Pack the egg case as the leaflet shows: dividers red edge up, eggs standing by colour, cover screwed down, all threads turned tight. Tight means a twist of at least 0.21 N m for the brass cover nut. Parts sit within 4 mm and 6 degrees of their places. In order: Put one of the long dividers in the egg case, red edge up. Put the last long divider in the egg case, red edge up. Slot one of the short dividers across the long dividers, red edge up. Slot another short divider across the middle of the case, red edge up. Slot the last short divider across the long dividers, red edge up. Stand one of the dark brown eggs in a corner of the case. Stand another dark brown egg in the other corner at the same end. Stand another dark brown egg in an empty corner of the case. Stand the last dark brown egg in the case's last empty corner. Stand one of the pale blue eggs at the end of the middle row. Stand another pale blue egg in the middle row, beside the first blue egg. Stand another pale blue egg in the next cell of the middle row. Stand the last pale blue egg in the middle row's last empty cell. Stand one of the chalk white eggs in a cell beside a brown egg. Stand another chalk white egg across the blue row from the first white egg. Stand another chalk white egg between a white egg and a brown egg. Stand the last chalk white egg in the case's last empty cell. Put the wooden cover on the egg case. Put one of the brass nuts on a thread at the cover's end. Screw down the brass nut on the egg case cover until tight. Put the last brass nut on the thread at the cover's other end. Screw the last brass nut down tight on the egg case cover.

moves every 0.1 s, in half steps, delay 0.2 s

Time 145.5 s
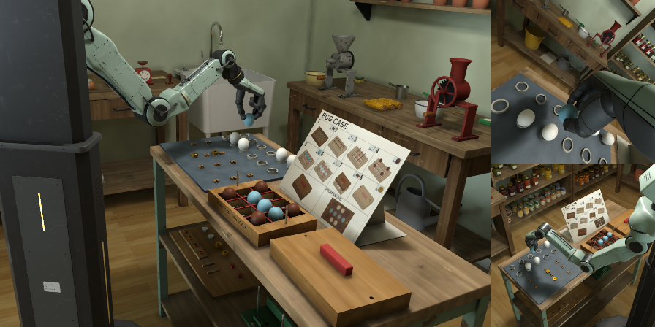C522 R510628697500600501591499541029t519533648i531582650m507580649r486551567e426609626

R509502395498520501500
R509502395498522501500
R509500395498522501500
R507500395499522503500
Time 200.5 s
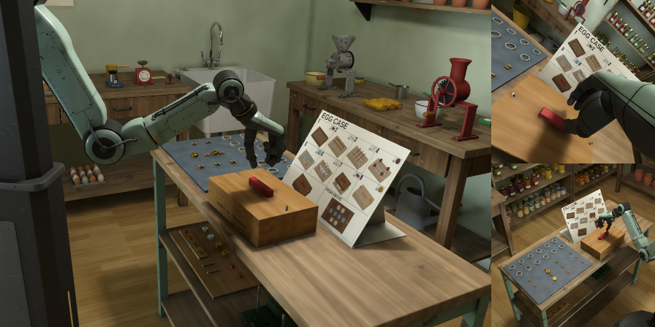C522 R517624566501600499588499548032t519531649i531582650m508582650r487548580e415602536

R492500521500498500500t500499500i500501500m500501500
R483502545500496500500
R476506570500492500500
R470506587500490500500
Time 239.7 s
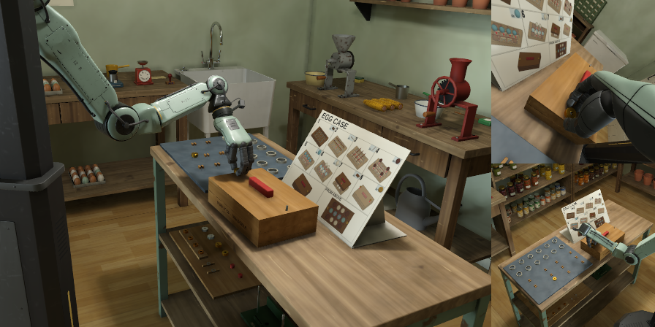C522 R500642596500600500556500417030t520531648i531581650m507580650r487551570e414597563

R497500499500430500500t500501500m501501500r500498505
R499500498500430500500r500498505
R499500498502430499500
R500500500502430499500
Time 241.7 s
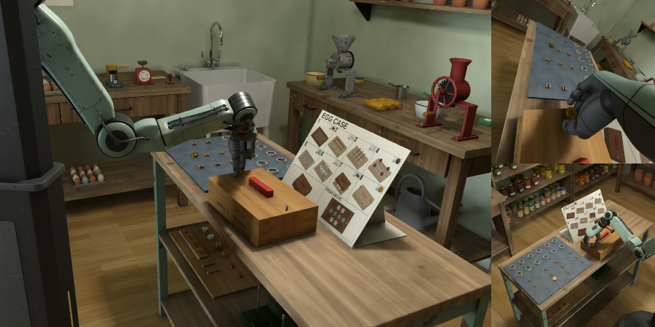C522 R500642596501600500497500600033t520530648i530582650m508582650r487548580e426596544

R500498500498430501500t500505500i500495500m500494500
R501498502498442501500t500508500i500492500
R500498500499470503500t500509500m500495500
Rt500503500m500495500
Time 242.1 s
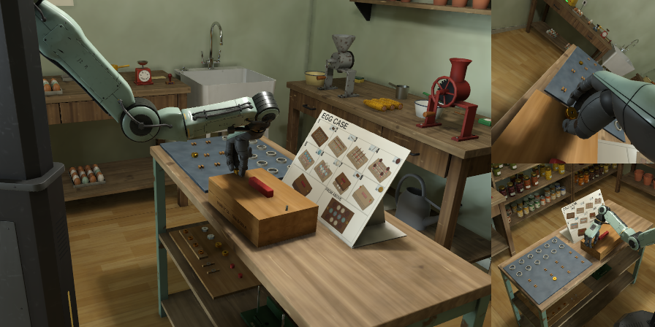C522 R500642596501600500443500582025t520534648i531578650m508577650r487548580e439586549

R498498501500500500500i500499499m500498499
Rt501515495i499492497m499492496r500501497
Rt502525491i498488496m499489494r500500496
R500500500500512500500
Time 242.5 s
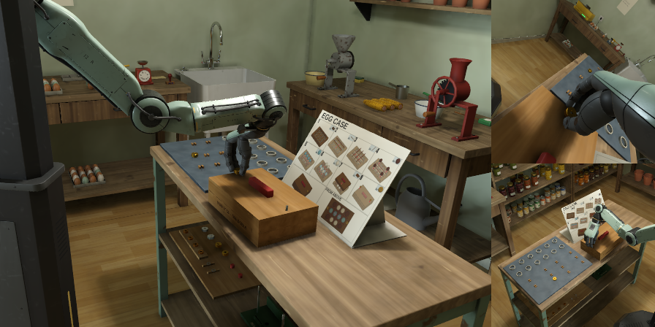C522 R500642596500600500440500580021t520535649i531575649m508575650r487548580e440585550

R500498500500538500500t502526491i498488497m500488496r500500497
R498498501500560500500t503529489i498486495m500486494r500500497
R498498501500568500500t503530488i498484495r500500497
R500500500500568500500t504534486i497483494m499484493r500501497
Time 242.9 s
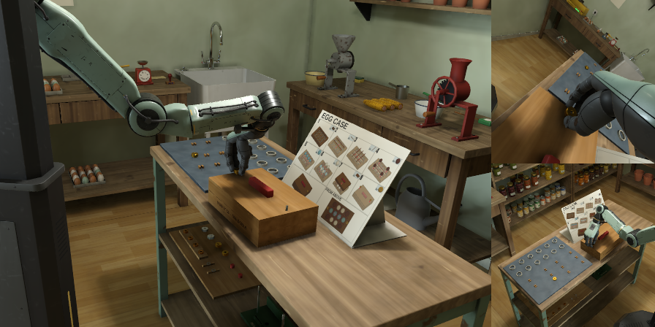C522 R500642596500600500457500590018t520537648i531574649m508574649r487548575e434591547

R500500500499568498500r500501497
R498500501499568498500t505534486i497484494r500501497
R500500500501568497500r500501497
R500500500501568497500
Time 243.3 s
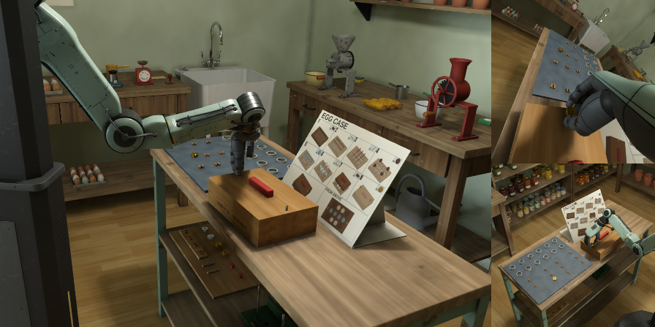C522 R500642596500600499509501600018t519538648i530574649m508574649r487549571e419600543

R500500500500568500500
R500500500500566500500r500502498
R500500500499566498500
R500500500497564499500
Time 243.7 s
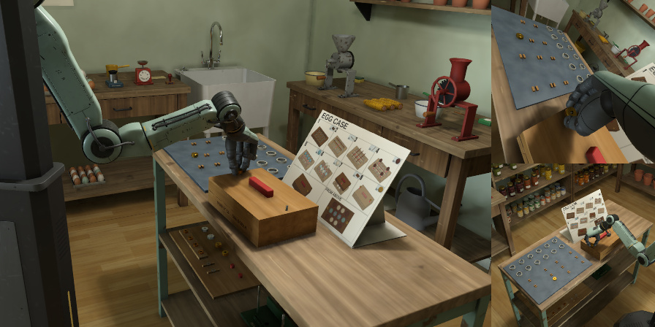C522 R500642596499600500558500582017t520538648i531574649m508574649r487550569e406605541

R500500500498562501500
R500500500500562500500
R500500500500562500500
R500500500500562500500
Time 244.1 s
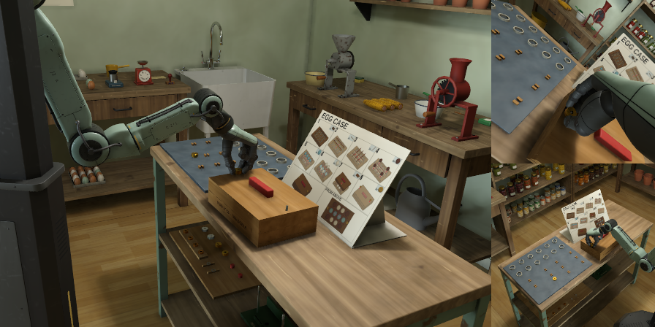C522 R500642596500600500589500545017t520538648i531574649m508574649r487552567e400607543

R500500500498564501500
R500500500498566501500
R500500500498568501500
R502498499498568501500
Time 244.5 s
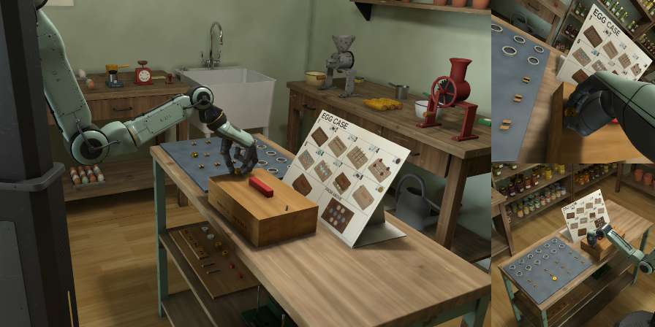C522 R500642596500600500600500497017t520538648i531574649m508574649r487552567e400606547

R502500499498568501500
R502500499500568500500
R502500499500568500500
R501500497499566503500t504529489i497486495m499486494
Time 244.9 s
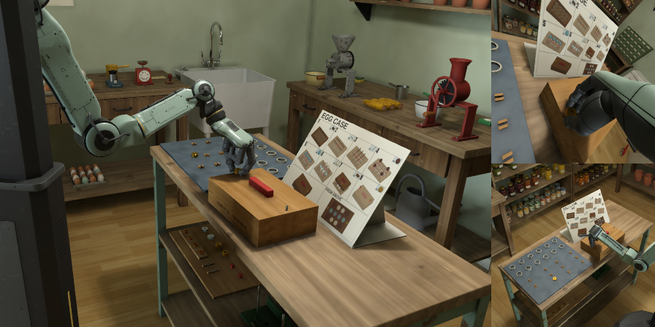C522 R500642596500600500585500447017t520538648i531574649m508574649r487552567e407602557

R501498497499548503500t502513496i499494498m500494497
R499498498501526502500t499500500i500501500m500501500
R499498498501512502500t500499500
Ri500501500m500501500
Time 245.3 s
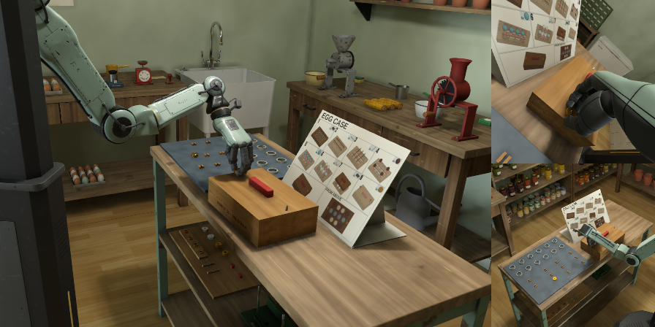C522 R500642596500600500556500417019t520536648i531574649m508574649r487552567e414597564

R500500500i500501500
Rt500500499i500502500m500502500
Rt500495500i500507500m500506500r500499502
R500500500500492500500r500497507
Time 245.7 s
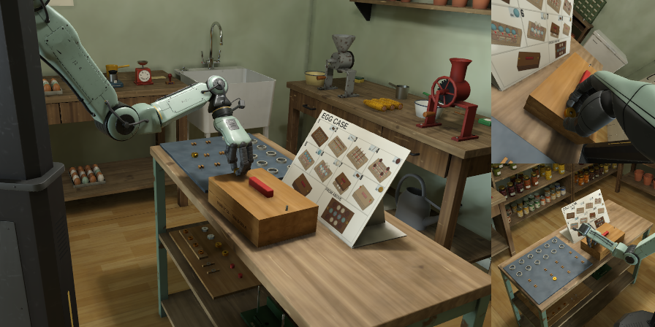C522 R500642596500600500554500416023t520534648i531576650m508576649r487552567e415596565

R500500500500466500500i500504500r500497508
R497500499500442500500t500499500m500502500r500497508
R497500499502432499500r500499506
R497500499502430499500r500500504
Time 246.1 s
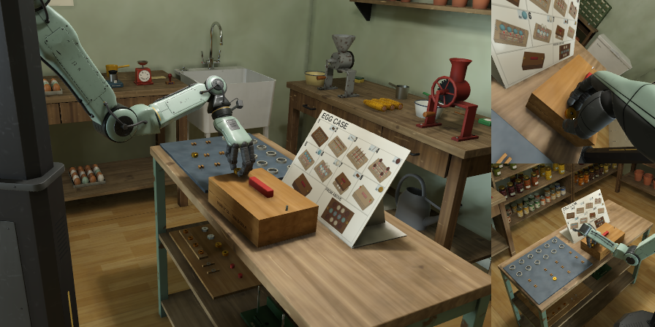C522 R500642596499600500568500426033t520530648i531582650m508581649r487549574e411600560

R500500500499430498500
R500500500499430498500r500500501
R500500500502432499500
R499500498502432499500
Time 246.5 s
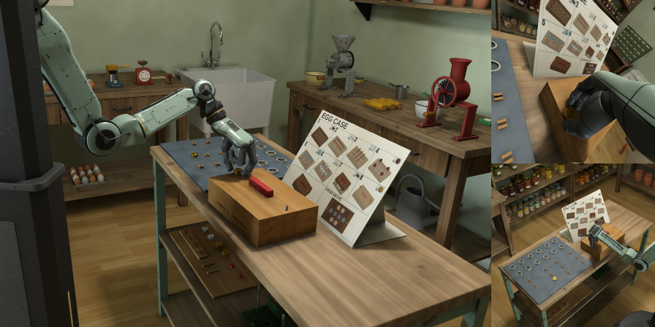C522 R500642596500600499596500471033t520530648i531582650m508582649r487548579e402605550

R499500498502434499500
R500500500502436499500
R500500500502436499500
R500500500502436499500
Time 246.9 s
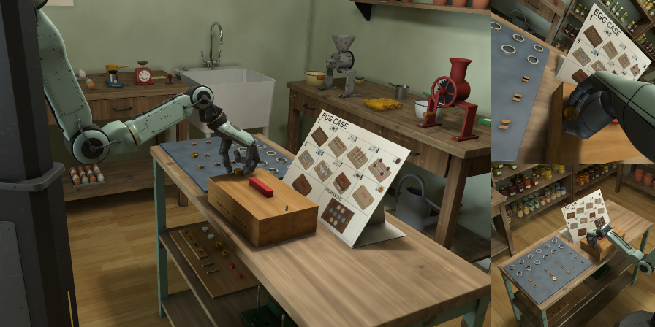C522 R500642596500600499598500522033t520530648i531582650m508582649r487548579e399607544

R500500500503436501500
R500500500503436501500
R502500499501434502500
R502498499501432502500
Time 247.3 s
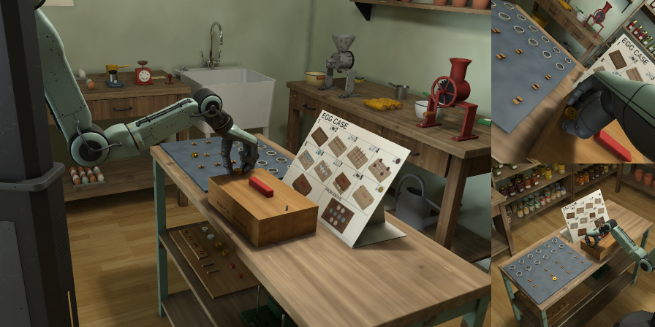C522 R500642596500600499571500570033t520530648i531582650m508582649r487548579e404606541

R500498500501430502500
R500500500501430502500
R500500500501432502500
R500500500501432502500
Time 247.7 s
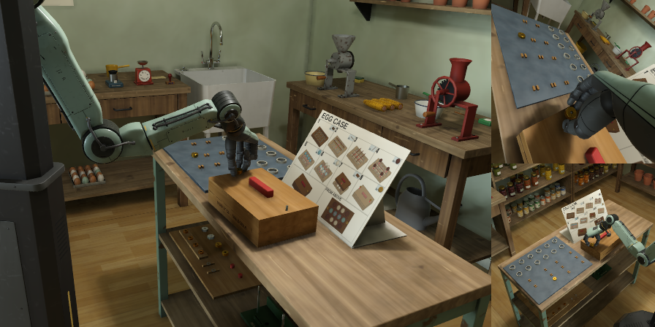C522 R500642596501600499532501595033t520530648i531582650m508582649r487548579e416601542

R500498500501430502500
R502498499501430502500t500499500i500501500
R500498500501430502500t500503500i500497500m500497500
R500498500501430502500t500506500i500494500m500493500
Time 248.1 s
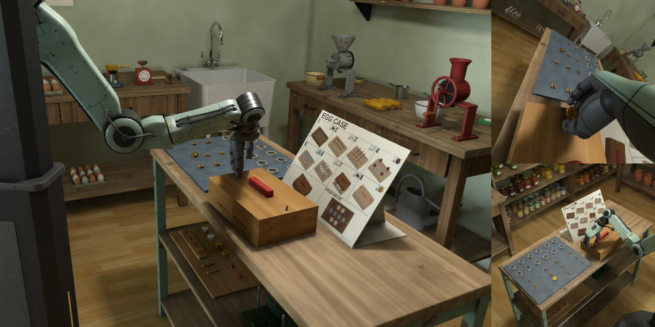C522 R500642596501600500480500598033t520530648i531582650m508582649r487548579e430593545

R500498500498450501500t500510500i500490500m500490500
R500498500498480501500t500503500i499499500m500499500
R498498501t501514496i499494498m499494497r500501498
Rt503527490i498489496m499489494r500500496
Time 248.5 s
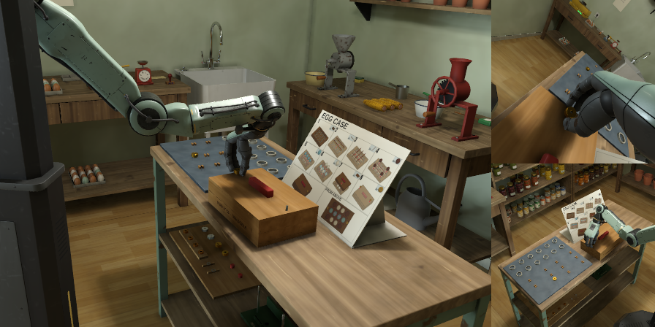C522 R500642596501600500441500581021t520536649i531576650m509576650r487548579e440585550

Rt503529489i498487495m499487494
Rt503531488i498486495m499486494r500500497
R498498501500518500500t503531487i498485495m499485494r500500497
R498498501500546500500t503528489i498487496m500487495r500500497
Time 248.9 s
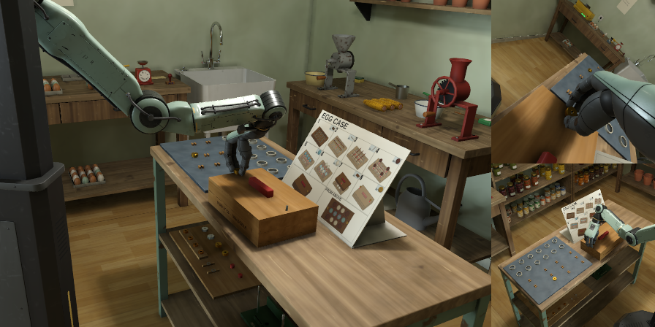C522 R500642596500600500441500581018t520538648i531575649m508575648r487548576e440585550

R498498501500564500500t504531487i497485495m500486494r500500497
R498498501500568500500r500501497
R499500503500568500500r500501497
R499500503501570497500r500501497
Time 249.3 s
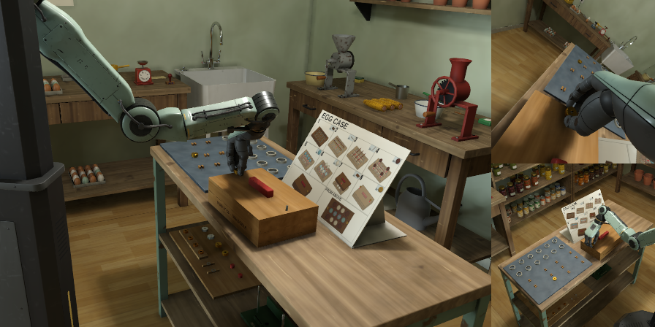C522 R500642596500600500473500596017t520539648i531575649m508575649r487549572e429594545

R499498503501570497500
R499498503500570500500t503531487r500501498
R501500502500570500500
R501498502499568498500
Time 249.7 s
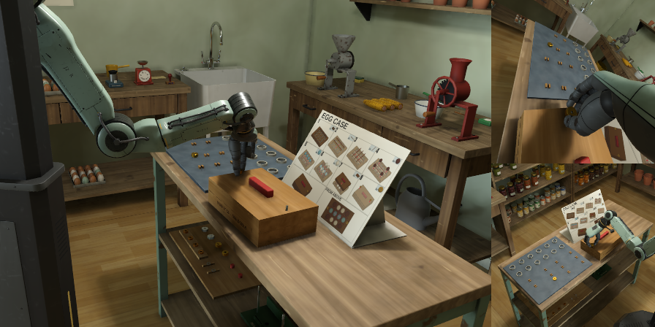C522 R500642596500600500525500597017t520538648i530575649m508575649r487550569e415602542

R501498502499568498500r500501499
R501498502499566498500
R501498502499564498500
R503498501499564498500
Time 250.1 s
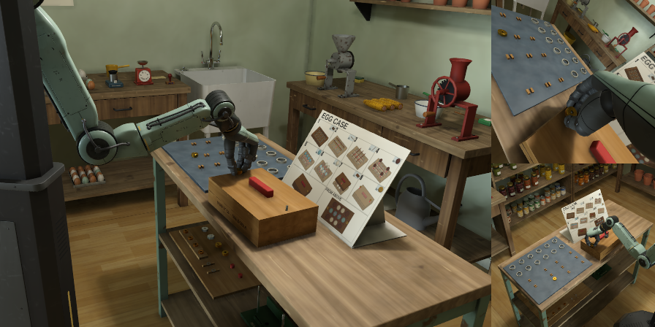C522 R500642596499600500570501572017t519539648i530575649m508575649r487551567e404606542

R503498501499564498500
R503498501499564498500
R502498499499564498500
R502498499499566498500
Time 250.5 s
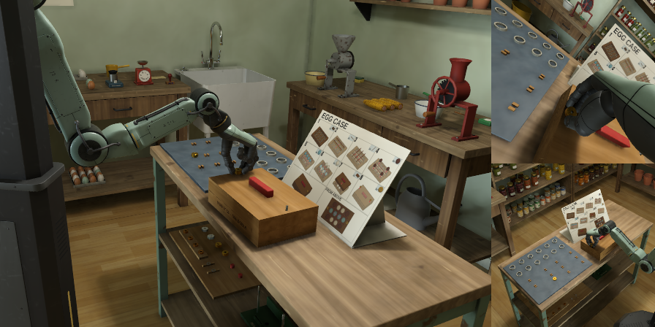C522 R500642596499600500595501531017t519539648i530575649m508575649r487551567e399607544

R502498499500568500500
R502498499498568501500
R502498499498568501500
R502498499498568501500
